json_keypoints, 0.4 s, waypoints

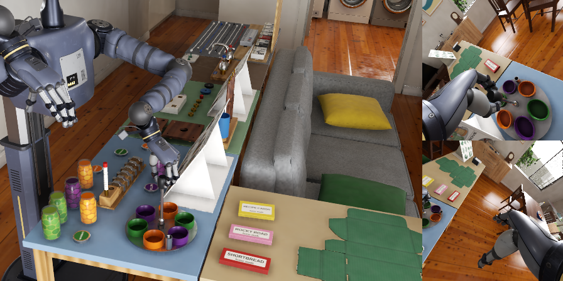R 385 -458 538, 0 0 -100, 100 0 0, 96, tips 15 -12 123, 21 106 124, 4 106 125, -13 107 122, -28 104 102. L 505 -115 189, 0 1 -100, -98 22 0, 25, tips 16 -24 124, 24 -64 125, 6 -63 125, -10 -40 62, -21 -40 56. Base. Camera 1057 -1274 1034, -29 83 -48, 93 36 7
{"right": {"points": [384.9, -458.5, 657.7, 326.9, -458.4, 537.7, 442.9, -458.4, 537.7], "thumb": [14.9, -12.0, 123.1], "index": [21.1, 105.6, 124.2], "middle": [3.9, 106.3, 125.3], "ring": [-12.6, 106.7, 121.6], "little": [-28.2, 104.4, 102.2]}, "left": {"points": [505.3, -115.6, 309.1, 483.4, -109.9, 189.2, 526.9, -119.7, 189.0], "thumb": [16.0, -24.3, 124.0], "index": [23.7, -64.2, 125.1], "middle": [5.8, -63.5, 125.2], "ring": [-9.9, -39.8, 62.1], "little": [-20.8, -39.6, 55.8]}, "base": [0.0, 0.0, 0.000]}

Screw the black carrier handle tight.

{"right": {"points": [384.6, -458.5, 657.5, 326.6, -458.4, 537.6, 442.6, -458.4, 537.5]}, "left": {"points": [504.3, -115.7, 309.4, 495.6, -103.0, 189.5, 511.7, -128.4, 189.4], "thumb": [16.0, -38.2, 120.2], "index": [22.4, -56.4, 123.3], "middle": [5.8, -53.7, 122.4], "ring": [-9.9, -40.8, 58.2], "little": [-20.7, -39.8, 52.9]}}
